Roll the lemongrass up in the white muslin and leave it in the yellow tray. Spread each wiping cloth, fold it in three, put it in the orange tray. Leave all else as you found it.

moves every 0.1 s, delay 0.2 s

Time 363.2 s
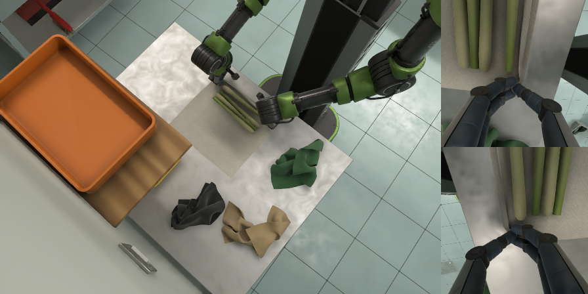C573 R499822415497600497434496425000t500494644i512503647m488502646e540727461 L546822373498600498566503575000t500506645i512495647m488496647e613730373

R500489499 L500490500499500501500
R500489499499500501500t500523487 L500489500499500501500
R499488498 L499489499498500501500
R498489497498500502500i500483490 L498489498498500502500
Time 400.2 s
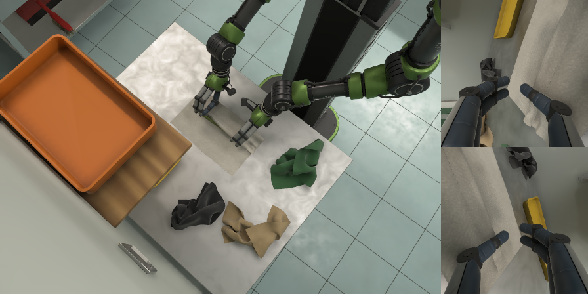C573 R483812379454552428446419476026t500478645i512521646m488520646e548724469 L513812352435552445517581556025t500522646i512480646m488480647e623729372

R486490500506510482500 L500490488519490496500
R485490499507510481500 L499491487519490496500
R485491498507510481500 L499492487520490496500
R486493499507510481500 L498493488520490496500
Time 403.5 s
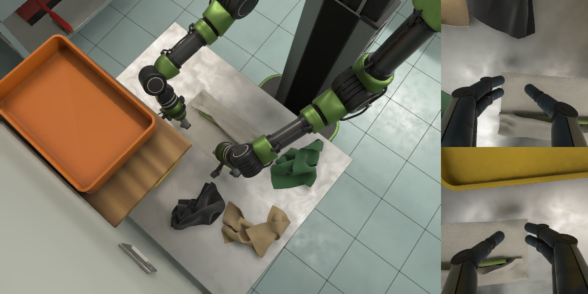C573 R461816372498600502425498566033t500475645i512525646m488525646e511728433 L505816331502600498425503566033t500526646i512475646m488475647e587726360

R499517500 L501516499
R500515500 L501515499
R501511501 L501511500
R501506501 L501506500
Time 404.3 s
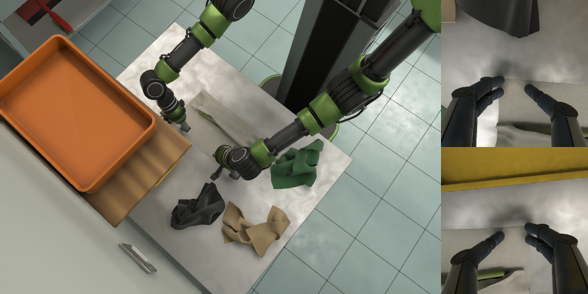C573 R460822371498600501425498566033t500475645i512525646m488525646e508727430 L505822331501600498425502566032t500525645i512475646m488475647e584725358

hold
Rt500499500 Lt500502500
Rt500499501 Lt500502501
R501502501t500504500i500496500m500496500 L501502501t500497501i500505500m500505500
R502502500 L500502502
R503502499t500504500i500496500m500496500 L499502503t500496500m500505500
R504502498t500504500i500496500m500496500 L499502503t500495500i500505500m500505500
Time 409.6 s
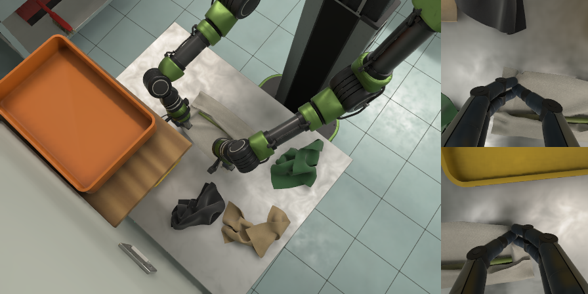C573 R464816370498600502425498566000t500494645i512503646m488504647e513728433 L503816334502600498425503566000t500505644i512496646m488497646e586726360

Lt500518501i500482501m500482501
L500502499
L499503499
L499503499t500501500
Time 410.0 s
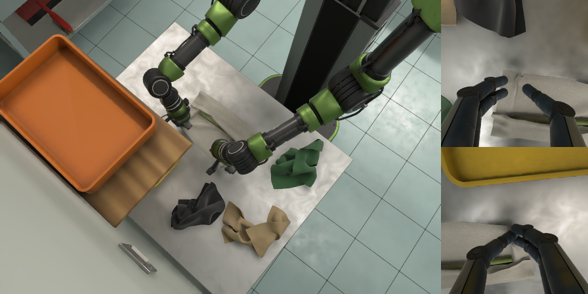C573 R464816370498600502425498566000t500494645i512503646m488504647e513728433 L502817333502600498425503566030t500525645i512477647m488478647e585726360

Li500500499m500500499
Lt500499500
hold
hold
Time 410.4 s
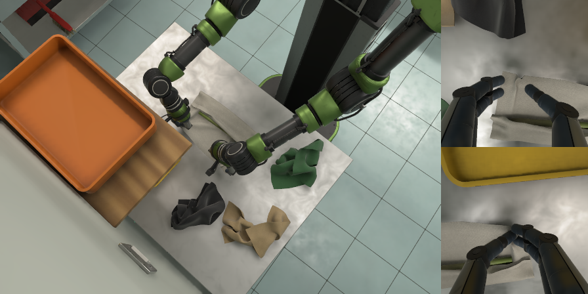C573 R464816370498600502425498566000t500494645i512503646m488504647e513728433 L501818333502600498425503566032t500525645i512476646m488476646e584725359

L501502500
L501505500
L501509500
L501511501
L501510501
L501508501
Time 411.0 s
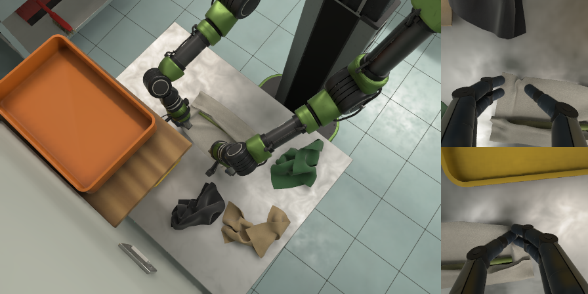C573 R464816370498600502425498566000t500494645i512503646m488504647e513728433 L501820333502600498425503566032t500525645i512476646m488476646e582725358

L501505500
L501503500
hold
Lm500500501
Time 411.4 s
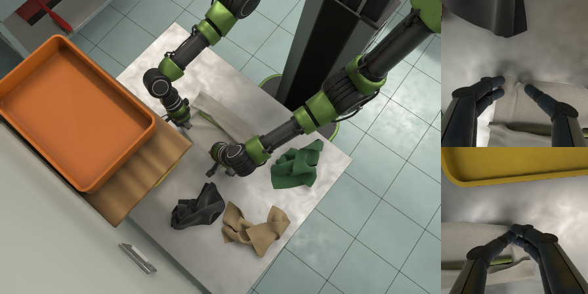C573 R464816370498600502425498566000t500494645i512503646m488504647e513728433 L501822333502600498425502566031t500525645i512476646m488476646e581724357

Lt500501501
hold
hold
hold
L501502501t500496501i500504501m500506500
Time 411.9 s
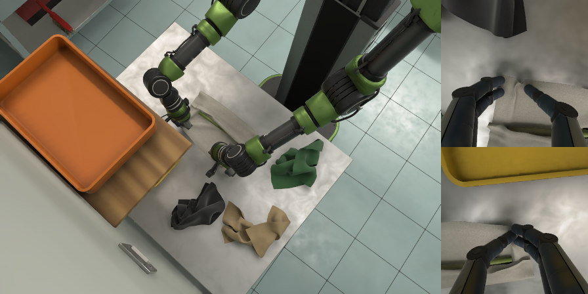C573 R464816370498600502425498566000t500494645i512503646m488504647e513728433 L501822333501600498425502566031t500525645i512476646m488476647e581724357

L500502502t500495500
L500502502t500495500i500504500m500506500
L500502502t500494500i500506500m500506500
L500502502t500495500i500506500m500506500
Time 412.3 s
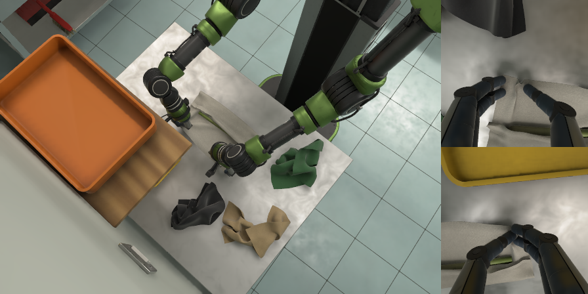C573 R464816370498600502425498566000t500494645i512503646m488504647e513728433 L501822333501600498425502566025t500522646i512479647m488481647e581724357

Lt500495500i500505500m500506500
L501502502t500495500i500506500m500506500
L501502502t500495500i500506500m500506500
L501502502t500495500i500506500m500506500
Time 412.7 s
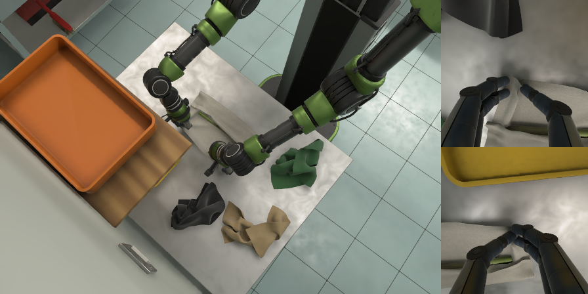C573 R464816370498600502425498566000t500494645i512503646m488504647e513728433 L500822334501600498425502566013t500517645i512485647m488488647e580724357

L501502502t500495500i500506500m500506500
L500502502t500495500i500506500m500505500
L501502502t500495500i500506500m500505500
L501502502t500495500i500506500m500505500
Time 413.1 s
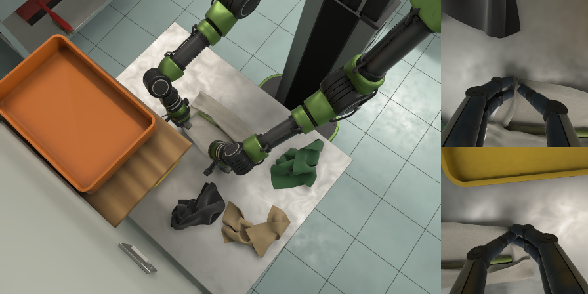C573 R464816370498600502425498566000t500494645i512503646m488504647e513728433 L499822334501600498425502566001t500512646i512492647m488495647e579724357

L502502501t500494500i500505500
Lt500498499i500502499m500502499
Lt500488494i500510495m500510495
Lt500479488i500518491m500518491
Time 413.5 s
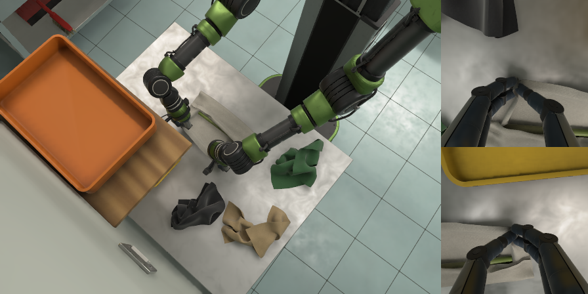C573 R464816370498600502425498566000t500494645i512503646m488504647e513728433 L499822335501600498425502566000t500509647i512496648m488497648e579724357

Lt500473484i500522488m500522488
hold
hold
hold
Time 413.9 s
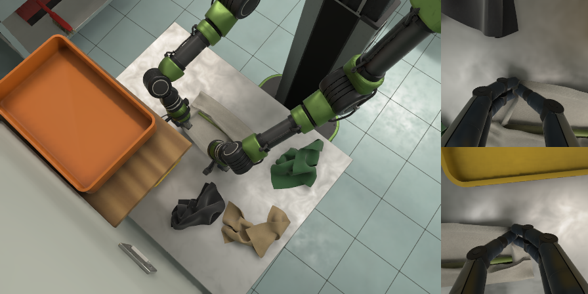C573 R464816370498600502425498566000t500494645i512503646m488504647e513728433 L499822335501600498425502566000t500508645i512499646m488499647e579724357

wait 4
L503500501
L503498501
L503495501
L502492501
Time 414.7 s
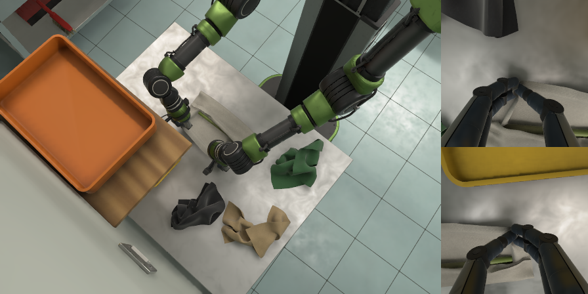C573 R464816370498600502425498566000t500494645i512503646m488504647e513728433 L499822335502600498425502566000t500508645i512499646m488499647e580724358

L503489502
L503488503
L504487504
L505487505
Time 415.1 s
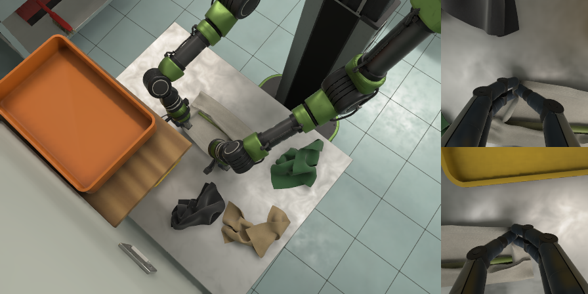C573 R464816370498600502425498566000t500494645i512503646m488504647e513728433 L500820335502600498425503566000t500508645i512499646m488499647e582725359

L504490504
hold
hold
hold
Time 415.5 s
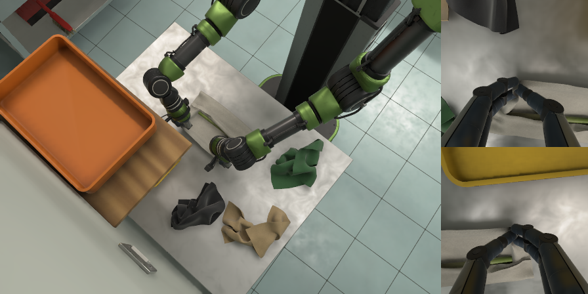C573 R464816370498600502425498566000t500494645i512503646m488504647e513728433 L501816336502600498425502566000t500508645i512499646m488499647e585726361

hold
R505492504499500501500 L504493504
R508486507 L508486507499500501500
R512481510498500502500 L511481510498500502500
R513480511 L513480511498500502500
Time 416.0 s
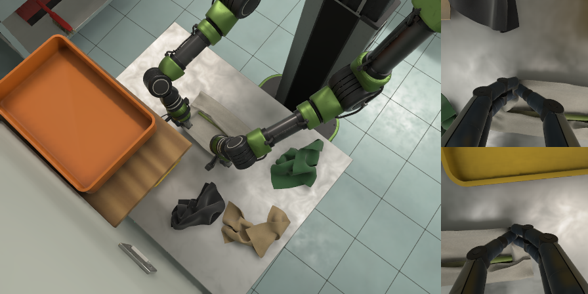C573 R465814371498600501425498566000t500494645i512503646m488504647e515728435 L502814337501600498425503566000t500508645i512499646m488499647e587727362

R513480512498500502500 L513480511498500502500
R513481512 L513481511498500502500
R513483512498500501500 L513483512498500501500
R513484512498500502500 L513485512498500501500
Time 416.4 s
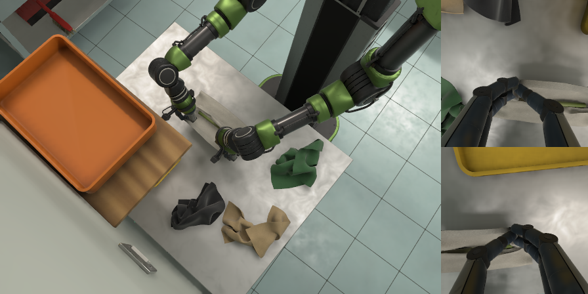C573 R469807374495600499425497566000t500494645i512503646m488504647e522730441 L506807341499600495425502566000t500508645i512499646m488499647e596729366

R513485513498500502500 L513486512498500501500
R513486513 L513486513498500502500
R514487513498500501500 L514486513
R514487513498500501500 L515487513498500501500
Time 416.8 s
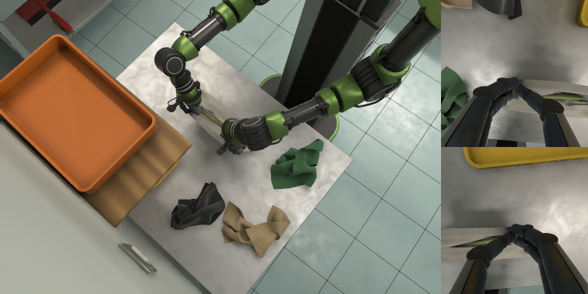C573 R473802378493600497425497566000t500494645i512503646m488504647e529730447 L510802345497600493425503566000t500508645i512499646m488499647e603729370

R514488514498500502500 L514488513498500501500
R514489514 L514489514498500502500
R514491514499500502500 L513491513
R513491512499500501500 L513492512
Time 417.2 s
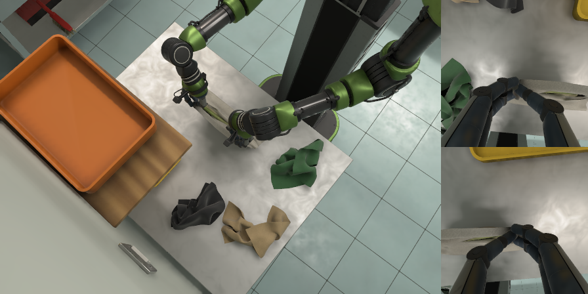C573 R478798383492599494425498566000t500494645i512503646m488504647e535729453 L515798350496599491425503566000t500508645i512499646m488499647e611730373

R512492511499500501500 L512492511499500501500
R511493511499500501500 L511493511499500501500
R511494512498500501500 L511494512499500501500
R511494512 L511494512499500501500
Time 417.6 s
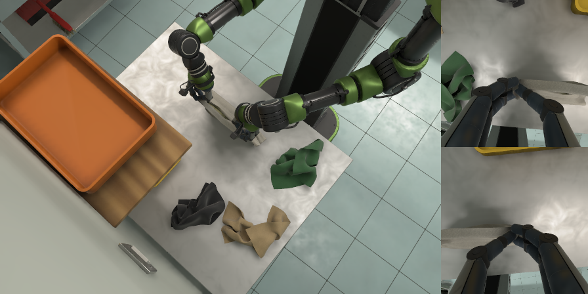C573 R482795387490599493425497566000t500494645i512503646m488504647e540728457 L519795353494599489425502566000t500508645i512499646m488499647e617729375

R510495510499500501500 L510495510499500501500
R507497507 L508497507499500501500
R504498504
R502499502 L502499502
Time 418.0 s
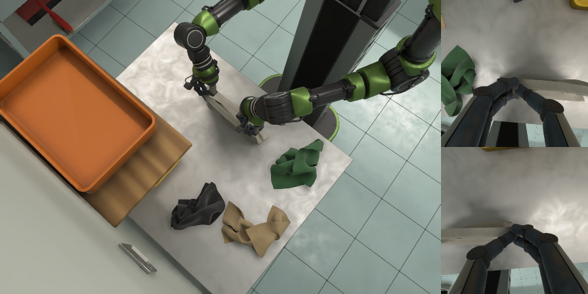C573 R485794390489599492425497566000t500494645i512503646m488504647e545727460 L522794357493599488425502566000t500508645i512499646m488499647e622729376

hold
hold
hold
hold
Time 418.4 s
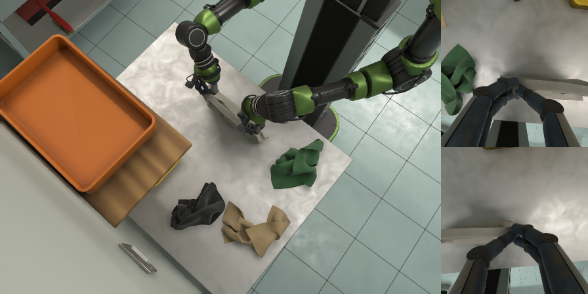C573 R486794390489599492425497566000t500494645i512503646m488504647e545726460 L522793357493599488425502566000t500508645i512499646m488499647e622729376

hold
hold
hold
hold
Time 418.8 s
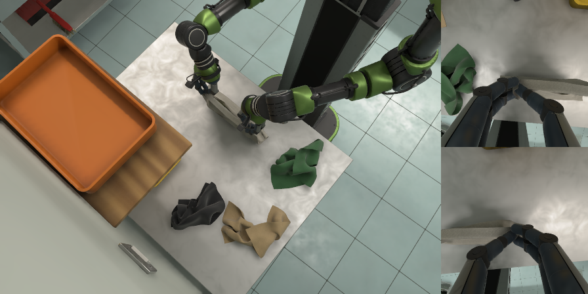C573 R486794390489599492425497566000t500494645i512503646m488504647e545726460 L522793357493599488425502566000t500508645i512499646m488499647e622729376

hold
hold
hold
hold
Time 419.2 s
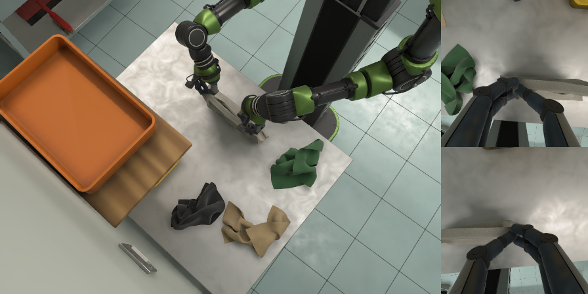C573 R486794390489599492425497566000t500494645i512503646m488504647e545726460 L522793357493599488425502566000t500508645i512499646m488499647e622729376

hold
hold
R501499501
L501500501
R501498502
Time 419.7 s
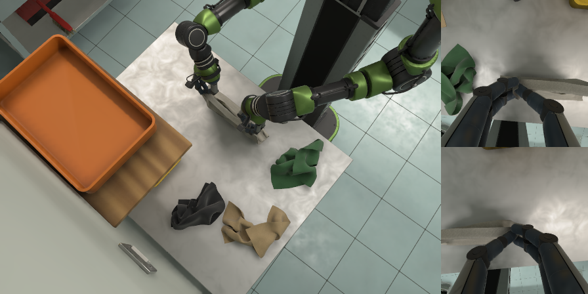C573 R486794390489599492425497566000t500494645i512503646m488504647e545726460 L522793357493599488425502566000t500508645i512499646m488499647e622729376

R501497502 L502499502
R502496502
R502496501
R502496501 L502499502
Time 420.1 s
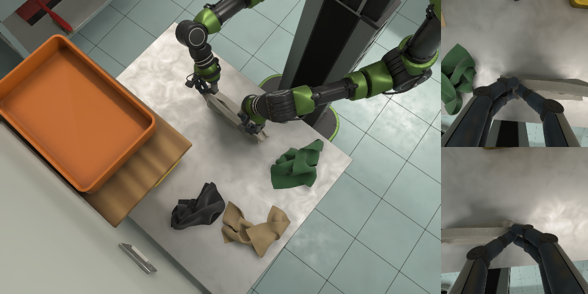C573 R486793391489599492425497566000t500494645i512503646m488504647e546726461 L522793358493599488425502566000t500508645i512499646m488499647e623729376

R502496502
R502496502 L502498502
R501496502
R501496501
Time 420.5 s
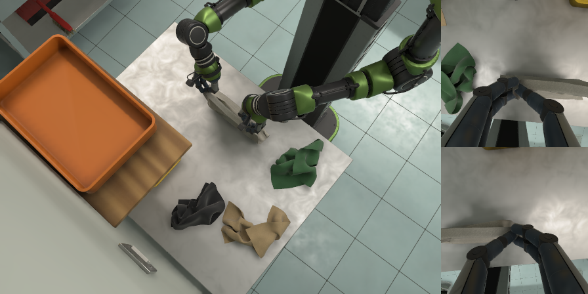C573 R486792391489599492425497566000t500494645i512503646m488504647e546726461 L523793358493599488425502566000t500508645i512499646m488499647e623729376

R501496501 L501499501
R502497501
L502499501
R501499501
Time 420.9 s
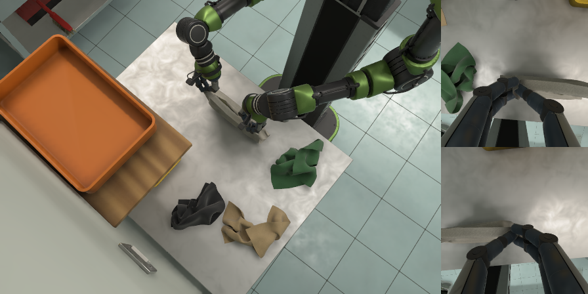C573 R487790391489599492425497566000t500494645i512503646m488504647e547726461 L523793358493599488425502566000t500508645i512499646m488499647e623729376

R501499501
hold
L500500501
hold
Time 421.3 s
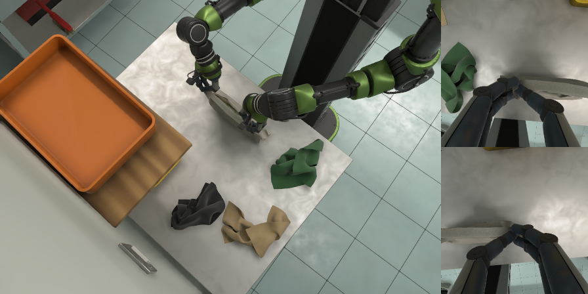C573 R487790392489599492425497566000t500494645i512503646m488504647e547726461 L523793358493599488425502566000t500508645i512499646m488499647e624728376

hold
hold
hold
hold
hold
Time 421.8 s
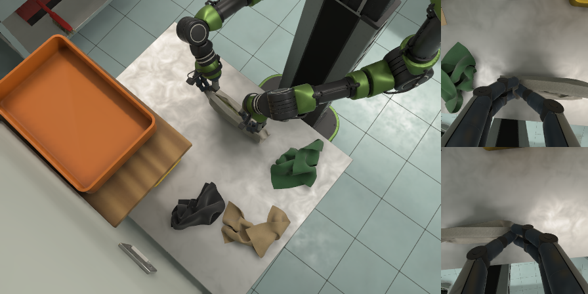C573 R487790392489599492425497566000t500494645i512503646m488504647e547726461 L523793358493599488425502566000t500508645i512499646m488499647e623729376

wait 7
R500500500
R498501498 L499501498
R496503495 L496502495
R493505491 L492504491501500499500
R490508488501500499500 L490506488
R488510487 L489508486501500499500
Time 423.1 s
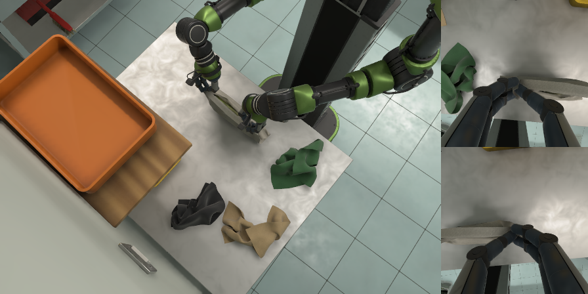C573 R486791391489599492425497566000t500494645i512503646m488504647e545727460 L522793357493599488425502566000t500508645i512499646m488499647e621729376

R488511486501500499500 L488509486501500499500
R488511486501500499500 L489510486501500499500
R488511486 L489510486501500499500
R489512487501500499500 L489511486501500499500
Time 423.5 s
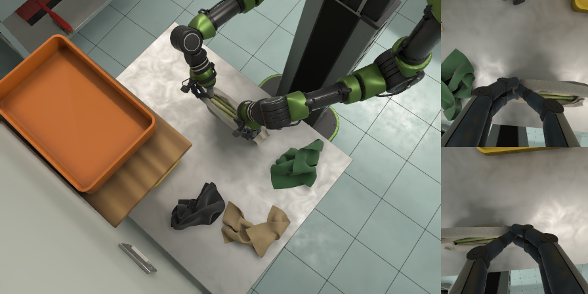C573 R482795386490599493425497566000t500494645i512503646m488504647e539728456 L518796353494599490425502566000t500508645i512499646m488499647e615729374

R489513486501500499500 L489512486501500499500
R488514486502500499500 L488513486501500499500
R488514486 L488513486502500499500
R488514486501500499500 L489514487502500498500
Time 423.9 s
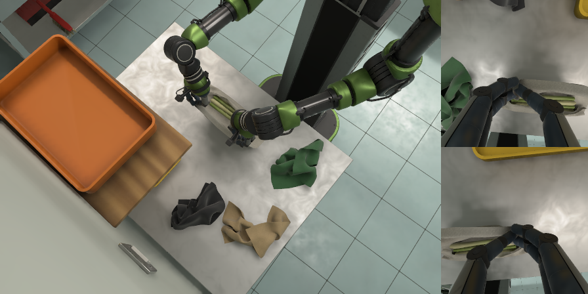C573 R477799381492600494425498566000t500494645i512503646m488504647e532729450 L514801348496600491425502566000t500508645i512499646m488499647e608730372

R489515487501500498500 L489514487
R489516487502500498500 L490515488501500499500
R490517488 L491515489501500499500
R491516489502500499500 L492515490502500499500
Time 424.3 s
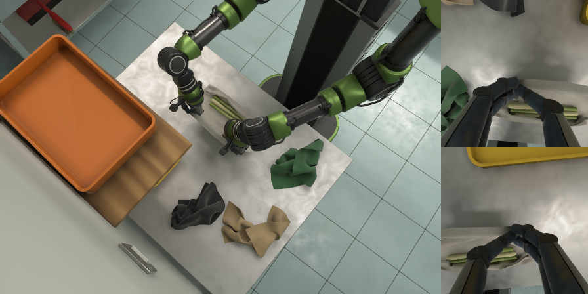C573 R473805376494600496425498566000t500494645i512503646m488504647e526730445 L510806343498600493425503566000t500508645i512499646m488499647e600729368

R492515490 L493514491
R493514491501500499500 L494514491502500499500
R494515492501501499500 L494514492501500498500
R494515493502500498500 L494515493501500498500
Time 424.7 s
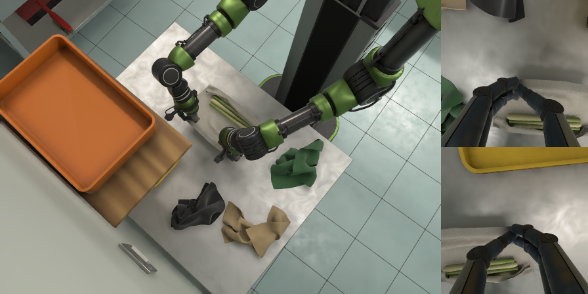C573 R469810372495600499425497566000t500494645i512503646m488504647e520729439 L506811339499600495425502566000t500508645i512499646m488499647e594728365

R494515493 L495515494501500498500
R495514494502500499500 L495513494502500499500
R496513495 L497512495
R498512497 L498510496
